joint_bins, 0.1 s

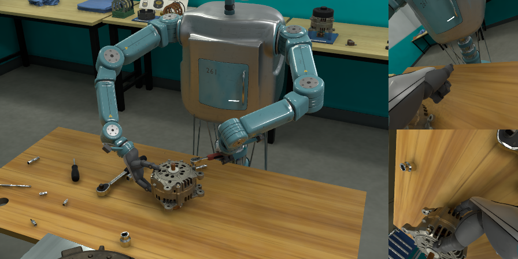R joints 89 28 -126 64 0 36 -111, 578 -70 95, 13 99 0, 2 -1 -100, 80, tips 24 0 125, 22 95 125, 3 95 125. L joints 84 26 -92 71 114 -85 -90, 460 140 104, -6 16 -99, 69 72 8, 0, tips 54 -100 78, 24 -42 56, 5 -41 54. Torso joints 289. Base. Camera 1671 512 958, -81 -33 -48, -38 93 -1

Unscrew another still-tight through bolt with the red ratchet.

128 128 128 128 128 128 128 172 128 128 128 128 128 128 128 128 128 128 127 128 128 128 127 127 0 128 128 128 128 128 128 128 128 128 128 128 128 128
